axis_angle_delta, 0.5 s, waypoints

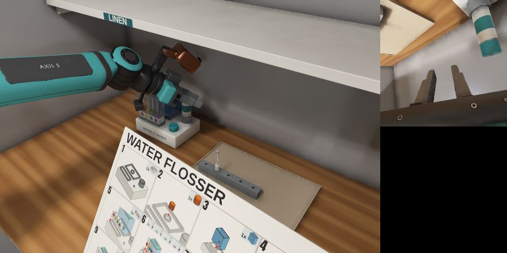R 702 -108 1027, 70 -48 -53, 56 83 -1, 29. Camera 92 -566 1456, 65 51 -56, 62 -79 0

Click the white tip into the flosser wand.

position: -8.3 -11.0 -5.9; rotation: 0.15 0.03 -0.99 6.2
